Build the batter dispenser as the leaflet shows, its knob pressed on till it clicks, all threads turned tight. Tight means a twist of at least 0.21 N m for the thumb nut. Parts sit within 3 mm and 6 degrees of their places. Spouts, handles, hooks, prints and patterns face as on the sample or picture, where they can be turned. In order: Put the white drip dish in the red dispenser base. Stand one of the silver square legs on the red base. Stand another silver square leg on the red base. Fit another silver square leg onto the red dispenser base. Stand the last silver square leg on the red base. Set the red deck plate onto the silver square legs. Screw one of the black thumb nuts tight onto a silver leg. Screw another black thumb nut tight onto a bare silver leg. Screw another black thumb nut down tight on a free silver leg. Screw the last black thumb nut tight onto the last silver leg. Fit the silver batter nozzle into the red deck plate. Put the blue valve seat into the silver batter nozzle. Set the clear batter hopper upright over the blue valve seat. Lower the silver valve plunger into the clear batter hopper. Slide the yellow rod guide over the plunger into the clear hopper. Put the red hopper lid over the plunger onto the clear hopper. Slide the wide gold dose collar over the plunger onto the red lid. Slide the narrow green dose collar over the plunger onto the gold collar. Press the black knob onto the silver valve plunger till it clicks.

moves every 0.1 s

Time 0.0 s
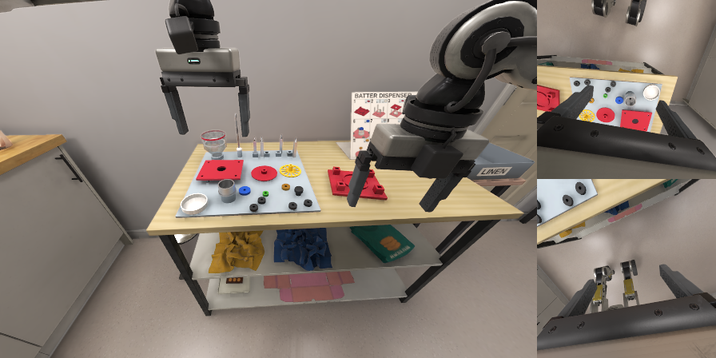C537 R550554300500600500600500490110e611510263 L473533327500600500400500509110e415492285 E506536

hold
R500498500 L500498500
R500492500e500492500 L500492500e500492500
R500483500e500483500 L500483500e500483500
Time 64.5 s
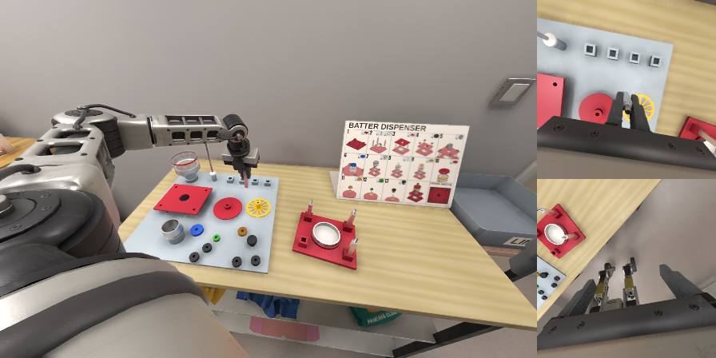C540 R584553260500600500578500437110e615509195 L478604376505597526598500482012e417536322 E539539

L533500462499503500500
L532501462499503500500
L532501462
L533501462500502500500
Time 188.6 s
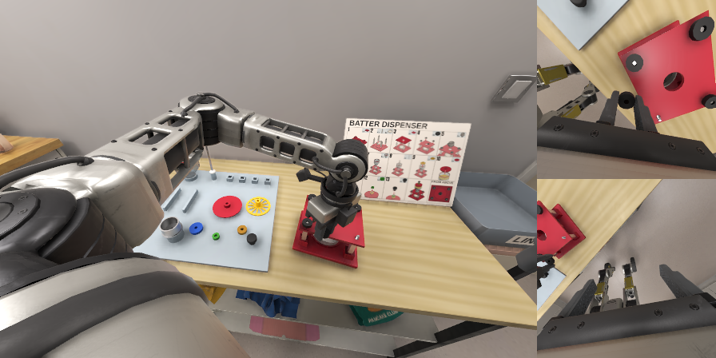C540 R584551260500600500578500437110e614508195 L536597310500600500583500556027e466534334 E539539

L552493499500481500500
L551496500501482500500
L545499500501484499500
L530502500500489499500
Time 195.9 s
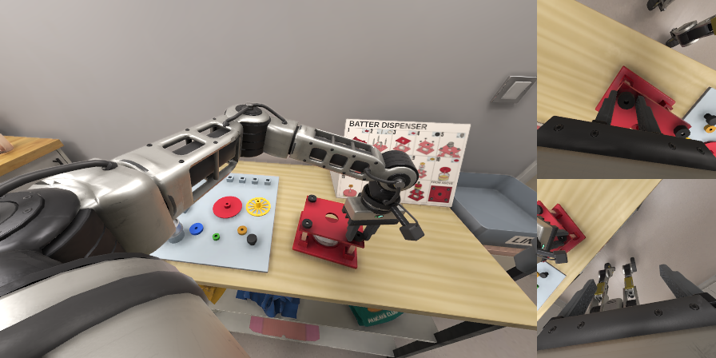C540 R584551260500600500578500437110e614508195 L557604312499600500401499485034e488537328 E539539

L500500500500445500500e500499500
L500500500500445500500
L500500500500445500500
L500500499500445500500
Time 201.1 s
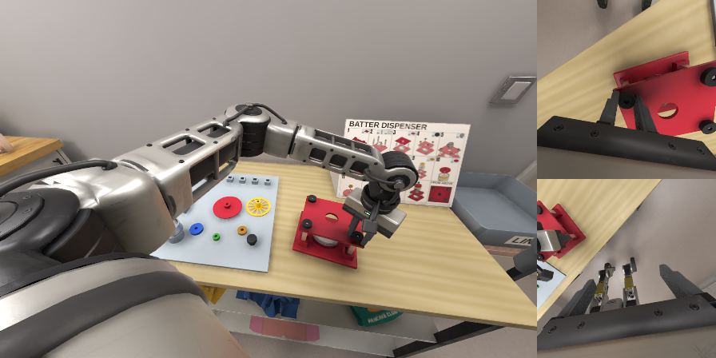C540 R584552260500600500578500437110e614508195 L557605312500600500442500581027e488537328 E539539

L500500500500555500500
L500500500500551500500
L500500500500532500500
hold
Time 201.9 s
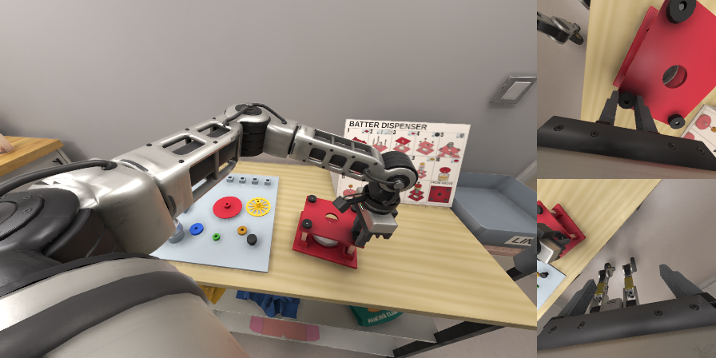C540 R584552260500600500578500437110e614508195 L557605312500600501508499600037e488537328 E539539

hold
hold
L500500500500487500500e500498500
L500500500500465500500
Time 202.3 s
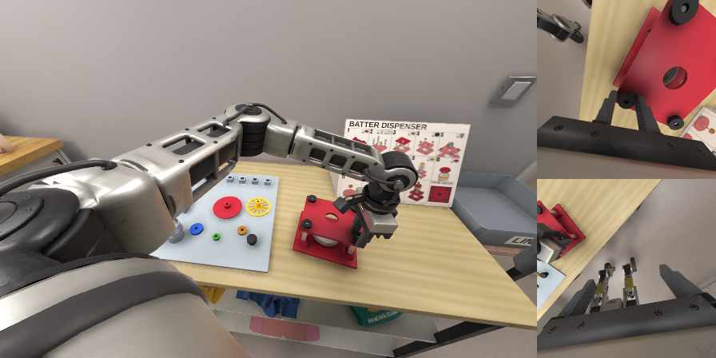C540 R584552260500600500578500437110e614508195 L557605312500600501500499600034e488536328 E539539

L500500500499451500500
L500500500499446500500
L500500500500445500500
L500500500500445500500e500498500
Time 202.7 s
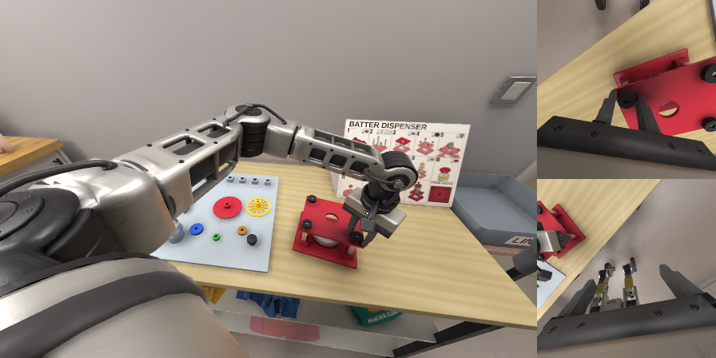C540 R584552260500600500578500437110e614508195 L557605312500600500429500571034e488537328 E539539

L500500500500446500500
L500500500500446500500
L500500500500445500500
L500500500500445500500
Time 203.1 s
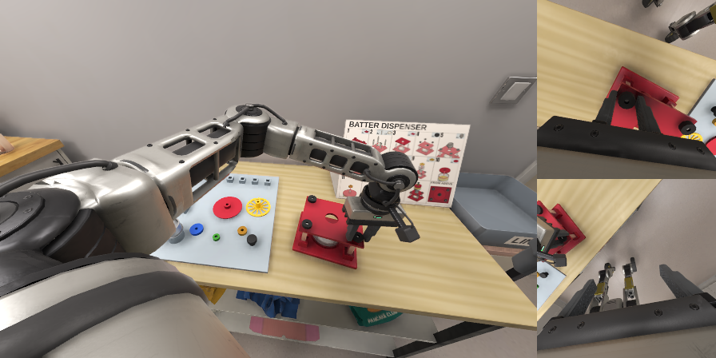C540 R584552260500600500578500437110e614508195 L557605312500600500400500495034e488537328 E539539

L500500500500445500500
L500500500500445500500
L500500500500445500500
L500500500500445500500e501497500
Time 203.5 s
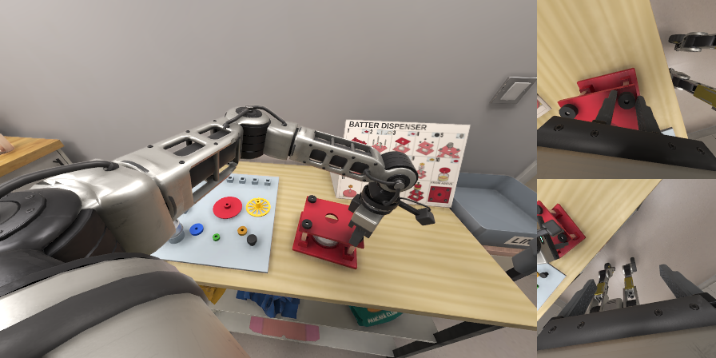C540 R584552260500600500578500437110e614508195 L557605312500600500437500422034e488538328 E539539

L500500500500445500500
L500499500500446500500
L500500500500446500500
L500500500500445500500
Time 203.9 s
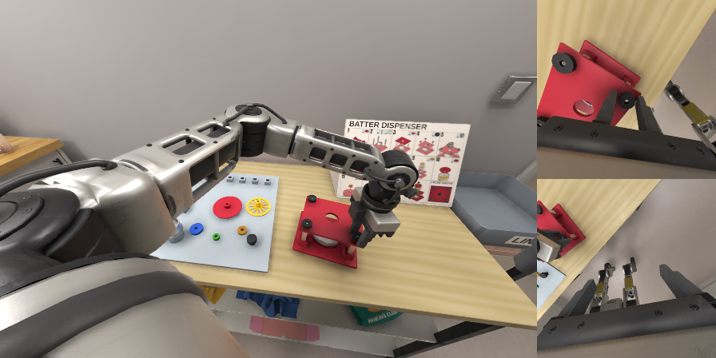C540 R584552260500600500578500437110e614508195 L557604312500600500515500401034e488537328 E539539

L500500500500445500500
L500500500500445500500
L500500500500445500500
L500500500500446500500
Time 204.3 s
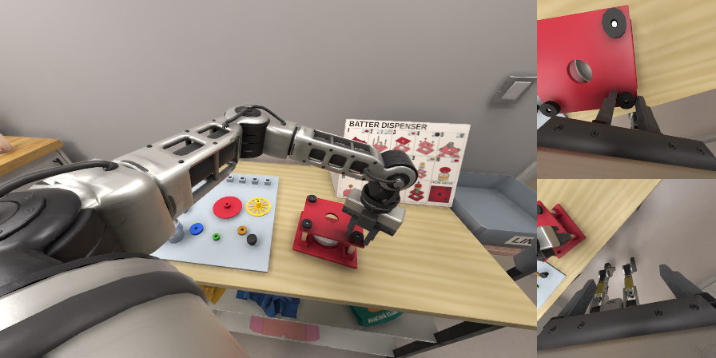C540 R584552260500600500578500437110e614508195 L557604312500600499577500437034e488538328 E539539

L500500500500446500500
L500500500500445500500
L500500500500445500500
L500500500500445500500
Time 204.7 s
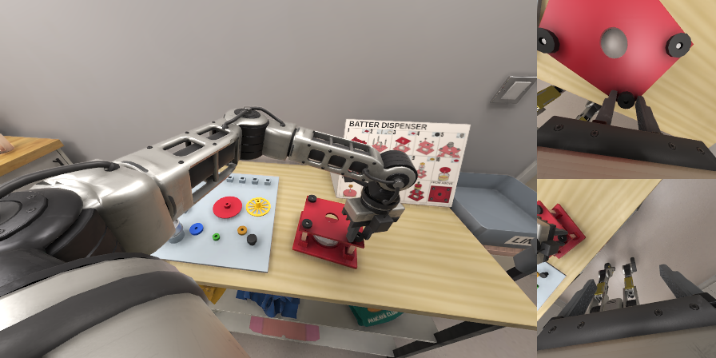C540 R584552260500600500578500437110e614508195 L557604312501600500599499514034e488538328 E539539

L500500500500445500500e500499500
L500500500500445500500
L500500500500458500500
L500500500500480500500
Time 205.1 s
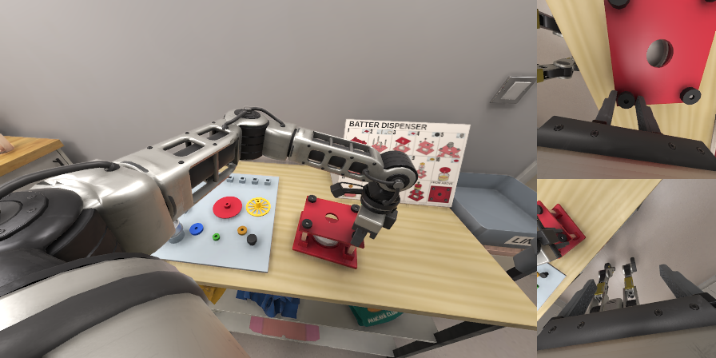C540 R584552260500600500578500437110e614508195 L557605312500600500553499585034e488539328 E539539

hold
hold
L500500500500500500483
hold
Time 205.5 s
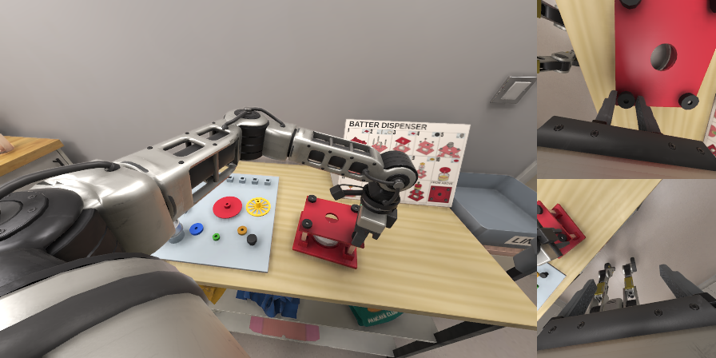C540 R584552260500600500578500437110e614508195 L557604312501600500549499587032e488539328 E539539

hold
hold
L500500500500513500500
L500500500500535501500
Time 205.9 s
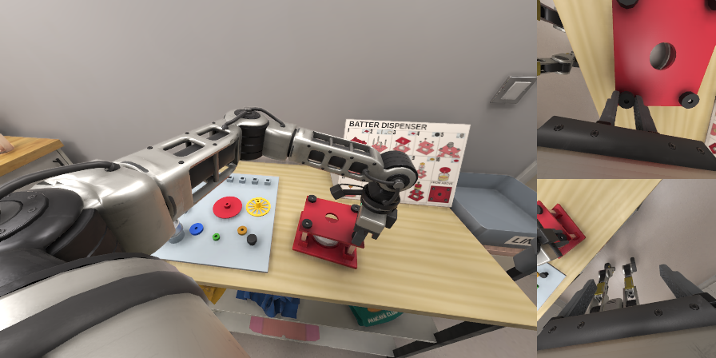C540 R584552260500600500578500437110e614508195 L557604312501600500556499583026e488539328 E539539

L500501500500550501500
L500501500500554500500
L500501500500555500500
L500500500500555500500
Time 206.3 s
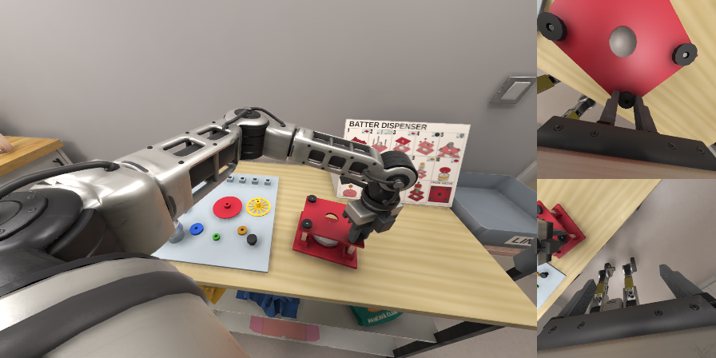C540 R584552260500600500578500437110e614508195 L558605312501600500598499519026e488538328 E539539

L500500500500555500500
L500500500500555501500
L500500500500555501500
L500500500500555500500e501494500
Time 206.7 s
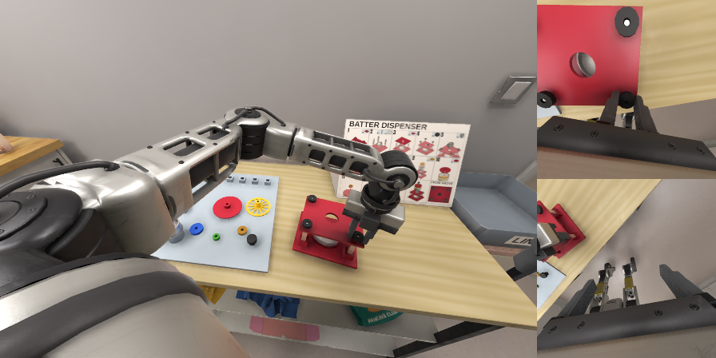C540 R584552260500600500578500437110e614508195 L557605312500600499580499440026e488538328 E539539

L500501500500554500500
L500501500501554500500
L500501500501555500500
L500501500501555500500
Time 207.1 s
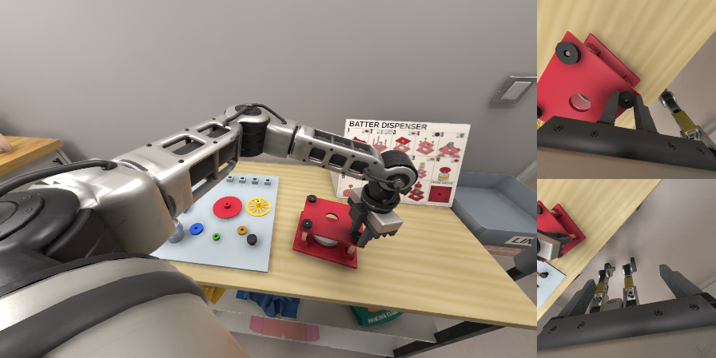C540 R584552260500600500578500437110e614508195 L557604312500600499509499400026e488537328 E539539

L500501500501555500500
L500500500500555500500
L500500500500555500500
L500500500501555500500
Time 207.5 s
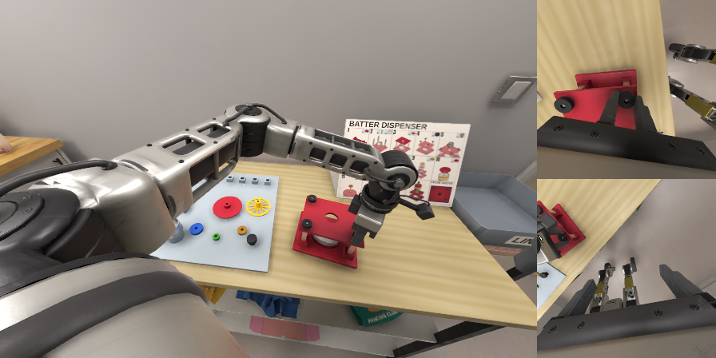C540 R584552260500600500578500437110e614508195 L557604312500600499432499426026e488537328 E539539

L500500500501555500500
L500501500500555500500
L500501501500555500500
L500501500500555499500
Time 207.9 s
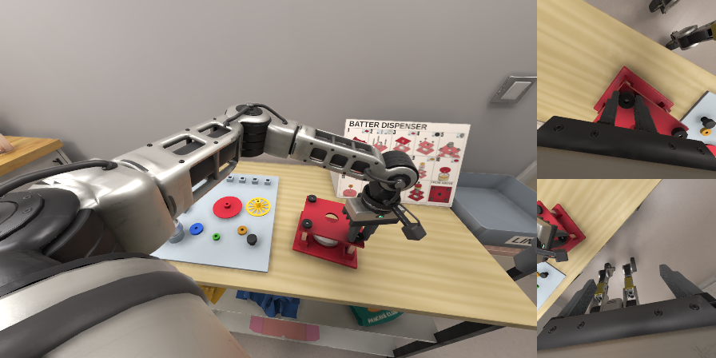C539 R584552260500600500578500437110e614508195 L557605312499600500400499501026e488537328 E539539

L500501500500555499500
L501501500500555500500
L501501500500555500500
L500500500500554499500
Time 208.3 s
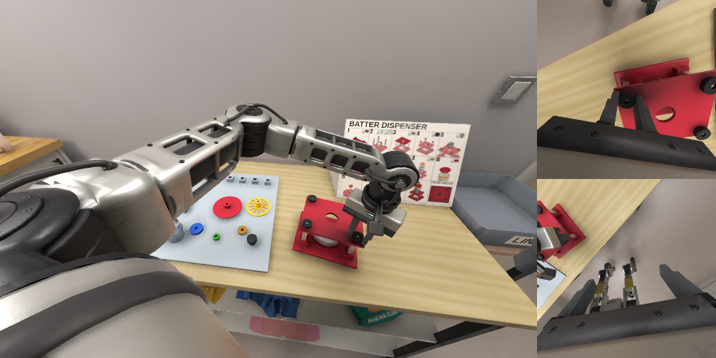C539 R584552260500600500578500437110e614508195 L557605312499600500434499575026e489537328 E539539

L500500500500554499500
L500500500500555500500e500497500
L501500500500543500500
L501500500500520500500
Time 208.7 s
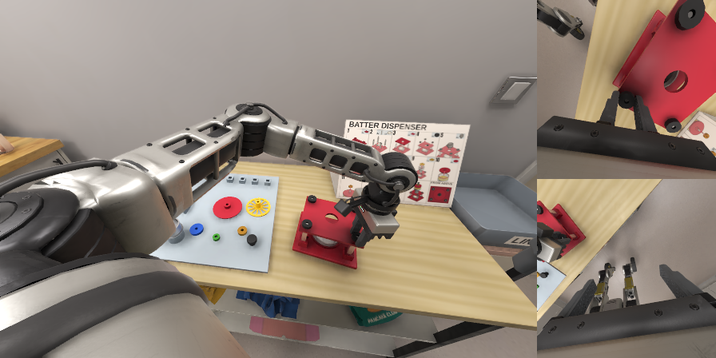C539 R584552260500600500578500437110e614508195 L557605312500600501504499600026e488536328 E539539

L500500500500505500500
hold
hold
L500500500500500500510
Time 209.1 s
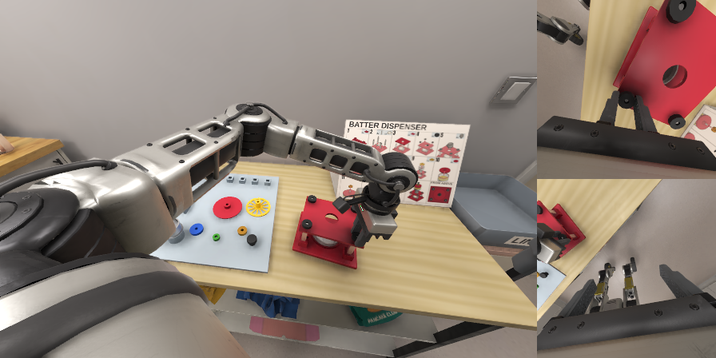C540 R584552260500600500578500437110e614508195 L557605312500600501508499600026e488536328 E539539

L500500500499500500508
hold
hold
L500500500500488500500
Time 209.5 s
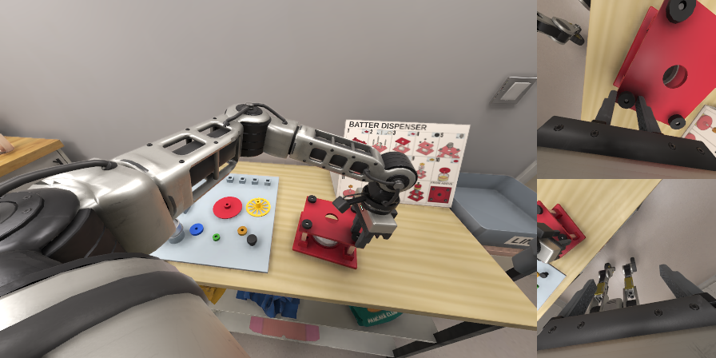C540 R584552260500600500578500437110e614508195 L557605312500600500506500600034e488536328 E539539

L500500500501466500500
L500500500501451500500
L500501500500447500500
L500501500500446500500
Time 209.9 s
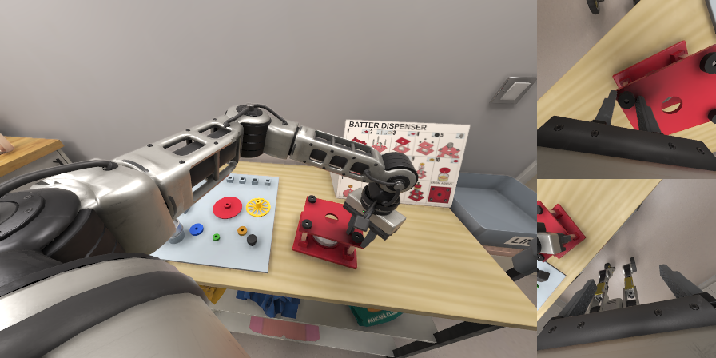C540 R584552260500600500578500437110e614508195 L557605312500600500438499579034e488537328 E539539

L500500500500446500500e500499500
L500500500500447499500
L500500500500446499500
L500500500500446500500
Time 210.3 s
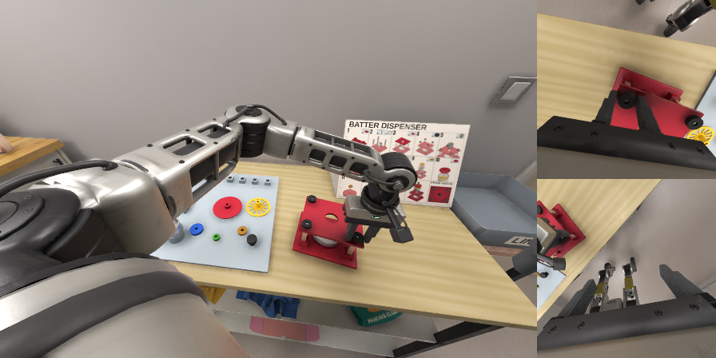C540 R584552260500600500578500437110e614508195 L557605312500600500400500508034e488537328 E539539

L500500500500447500500
L500500500500447500500
L500500500500446500500e501497500
L500500500500446500500
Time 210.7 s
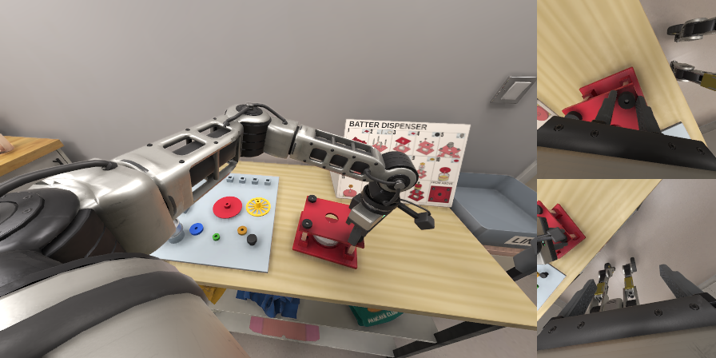C540 R584551260500600500578500437110e614508195 L557605312500600500426500433034e488536328 E539539

L500500500500446500500
L500499500500446500500
L500500500500446500500
L500500500500447499500
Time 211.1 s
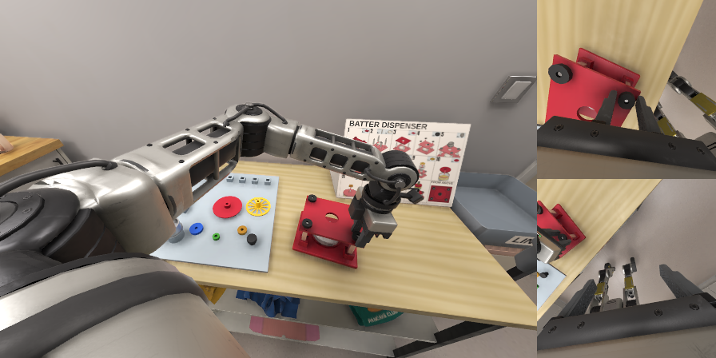C540 R584551260500600500578500437110e614508195 L557604312500600500488500401034e488537328 E539539

L500500500500447500500
L500500500500446500500
L501500500500446500500
L500500500500446500500
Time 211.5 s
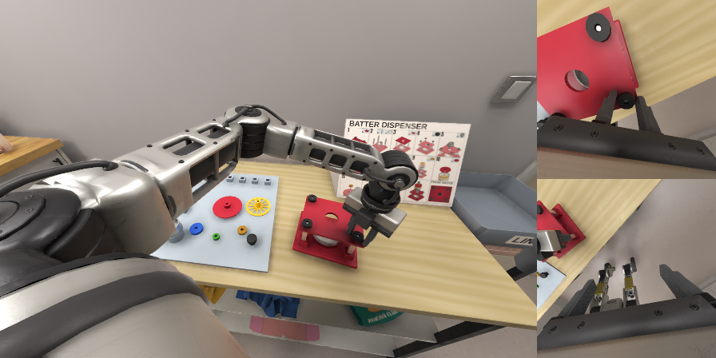C540 R584551260500600500578500437110e614508195 L558604312500600500572500431034e488537328 E539539

L500500500500446500500
L500500500500447500500
L500500500500447500500
L500500500500446500500e500498500
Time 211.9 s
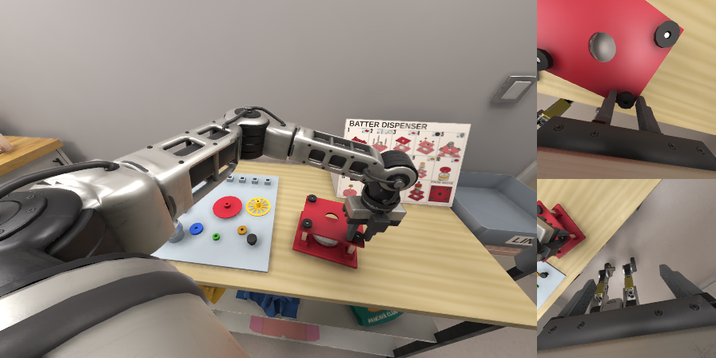C540 R584551260500600500578500437110e614508195 L557604312500600500600500505034e488538328 E539539

L500500500500446500500
L500500500500459500500
L500501500500480500500
L500500500
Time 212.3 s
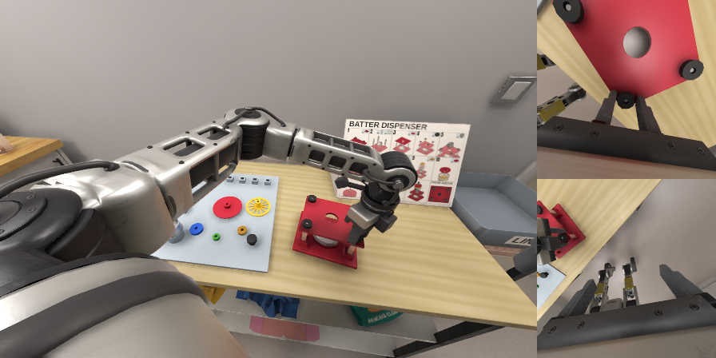C540 R584552260500600500578500437110e614508195 L558605312500600500586500551034e488538328 E539539

hold
L500500500500501500482
L500500500
hold
hold
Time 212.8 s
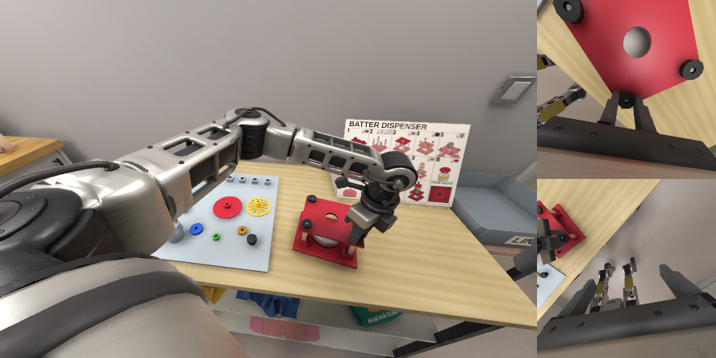C540 R584552260500600500578500437110e614508195 L558605312500600500586500551025e488538328 E539539

L500500500500511500500
L500500500500532500500
L500500500500546500500
L500500500500550500500
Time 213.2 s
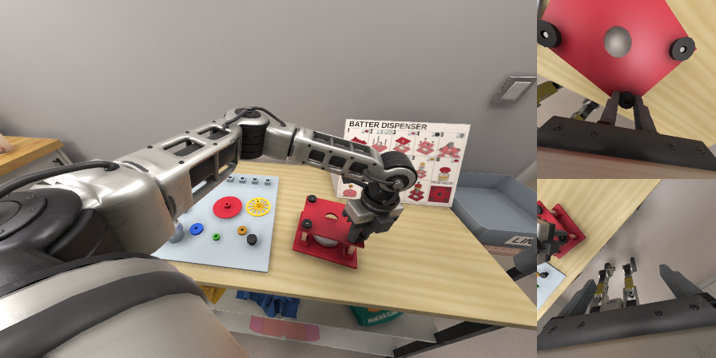C540 R584552260500600500578500437110e614508195 L558605312501600500599499512025e488538328 E539539

L500500500500550500500
L500500500500550500500
L500500500501550500500
L500500500501550500500
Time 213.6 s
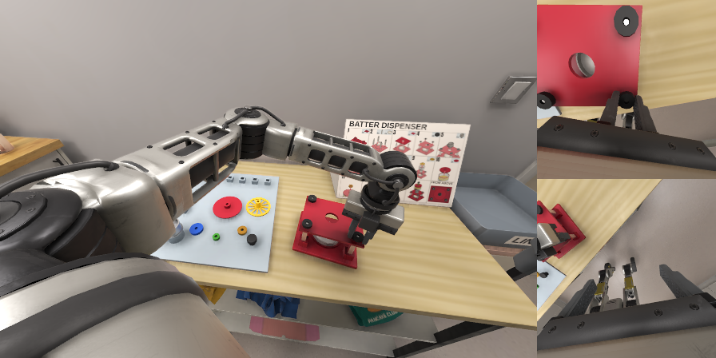C540 R584552260500600500578500437110e614508195 L557605312500600499580499440025e488538328 E539539

L500500500501551500500
L500500500501551500500
L500500500501550500500
L500500501500550500500
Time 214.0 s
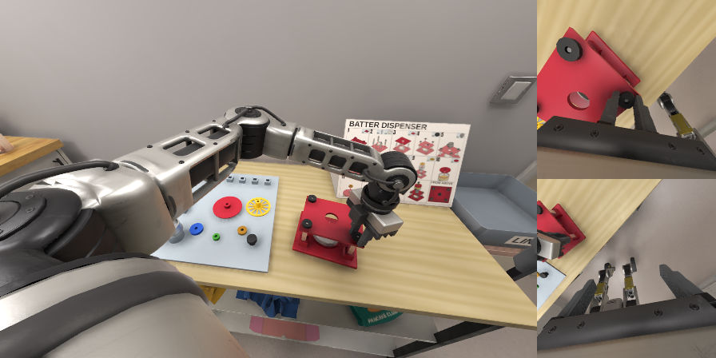C540 R584552260500600500578500437110e614508195 L557605312500600499516499401025e488538328 E539539

L500500501500551500500
L500500500501551500500
L500500500501550500500
L501500500501550500500e500494500
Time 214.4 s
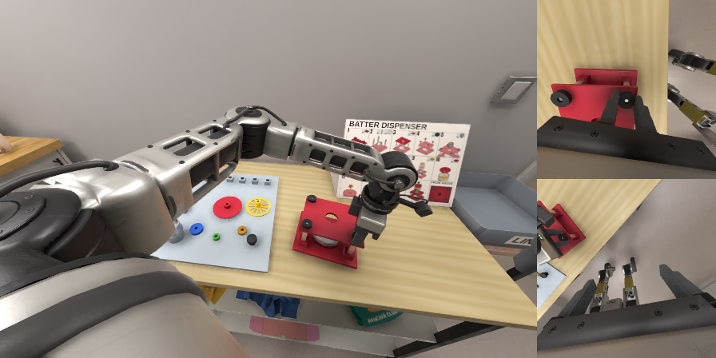C540 R584552260500600500578500437110e614508195 L557605312499600499442499418025e488538328 E539539

L501500500500550499500
L500500500500550499500
L500500500500551499500
L501500500500551500500
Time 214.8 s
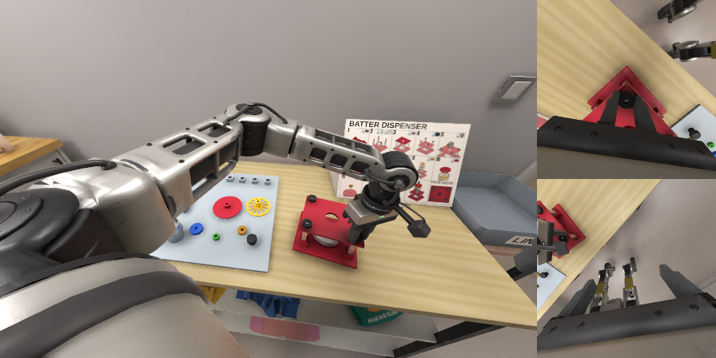C540 R584552260500600500578500437110e614508195 L557605312500600500404499472025e488536328 E539539

L501500500500550500500
L501500500500550499500
L500500500500550499500
L500500500500551499500
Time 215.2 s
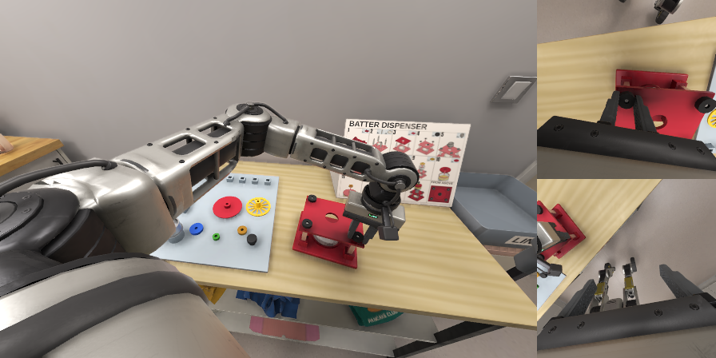C540 R584552260500600500578500437110e614508195 L557605312499600501416499554025e489536327 E539539

L500500500499540500500
L500500500500519500500
hold
L500500500500502500500
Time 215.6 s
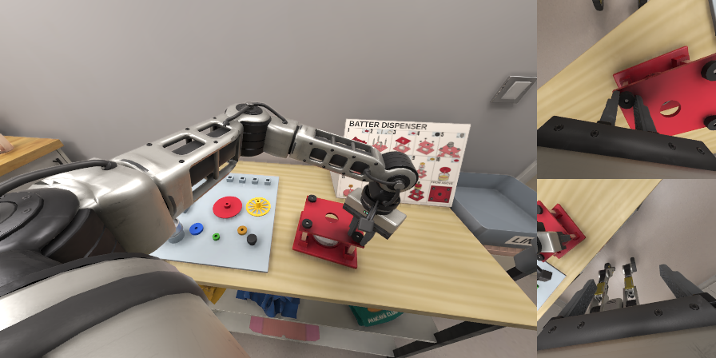C540 R584552260500600500578500437110e614508195 L557605312500600500440500580025e488536328 E539539

hold
hold
L500500500500501500513
hold
hold
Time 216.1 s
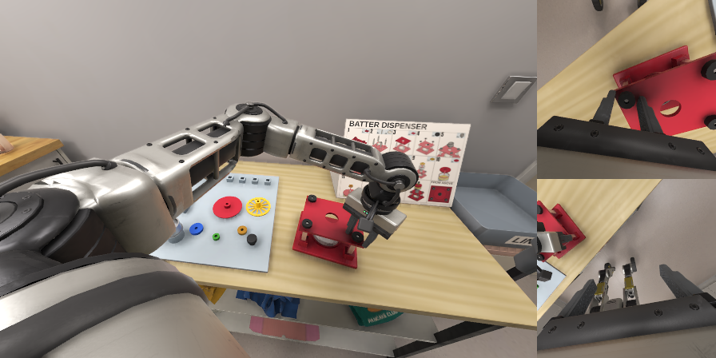C540 R584552260500600500578500437110e614508195 L557605312500600500440500580038e488536328 E539539

hold
L500496500
L500488500
L495480501500498500529
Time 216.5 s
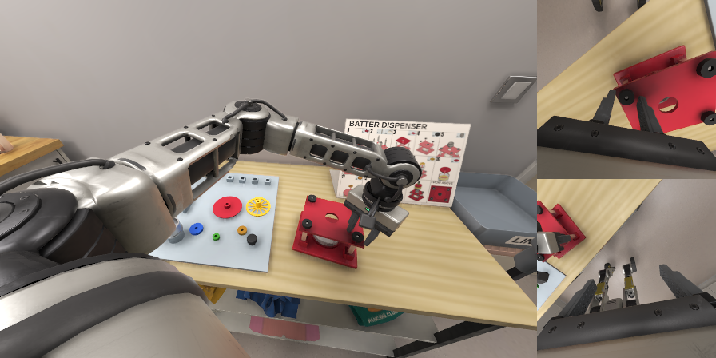C540 R584552260500600500578500437110e614508195 L557602312500600500441500580038e488535328 E539539

L485474502500496500500
L472478504500492500500
L459489505499487500500
L450499506499485500500
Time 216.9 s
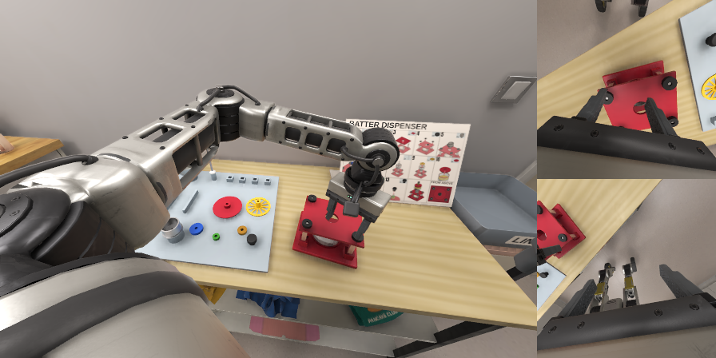C540 R584552260500600500578500437110e614508195 L543594314501600500429500570067e476530332 E539539

L447504507500485500500e449496509
L447506507500484501500
L448506506500484501500
L448507506500485501500
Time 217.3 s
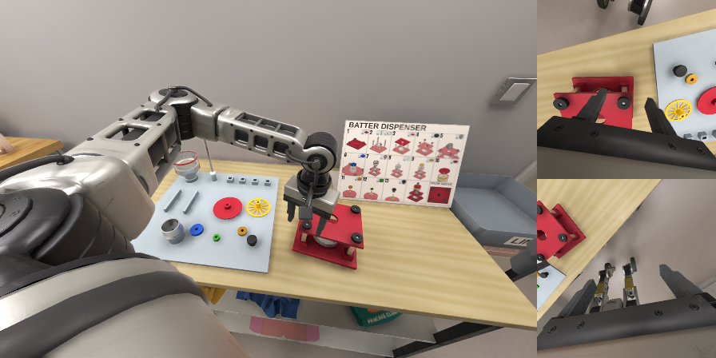C539 R584553260500600500578500437110e614509195 L522597316500600500416500554067e453531334 E539539

L448506507500485500500
L447506507499484500500
L448506507499484501500
L448506507500485501500
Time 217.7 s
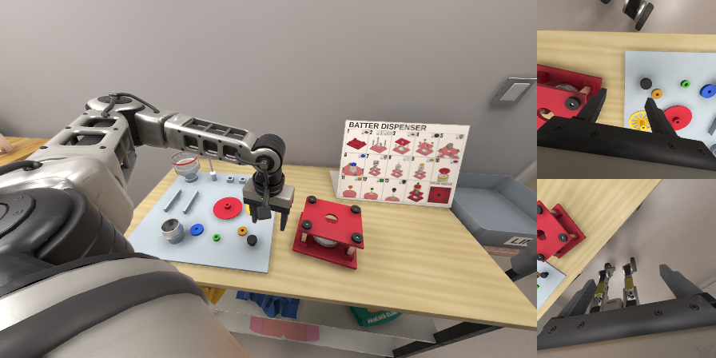C540 R584553260500600500578500437110e615509195 L496600320500600500404500529067e428533329 E539539

L448505507500485501500
L448505506500484500500
L448506506500484500500
L448506507500484501500e456504457
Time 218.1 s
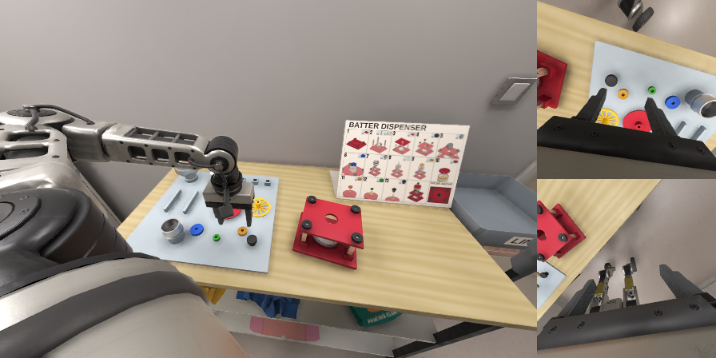C540 R584553260500600500578500437110e615509195 L476602322501600500400501508067e405534313 E539539

L448506507500484501500e461504453
L448505507500485501500e466504451
L448505507500485500500
L448506507500484500500
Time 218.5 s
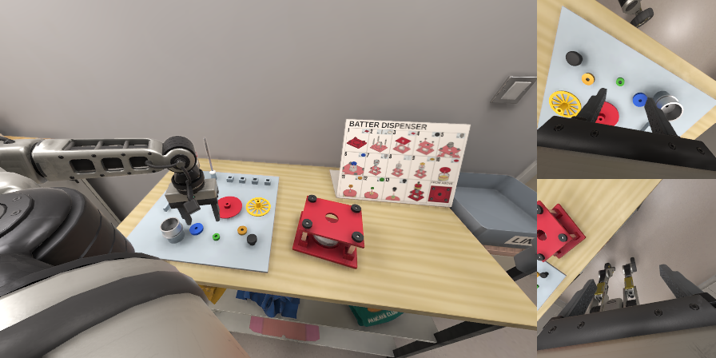C540 R584552260500600500578500437110e614508195 L450604326501600500402501481067e390534292 E539539

L447506507500484501500
L449506507500485501500e488501462
L452507506500486500500
L463507505500489500500
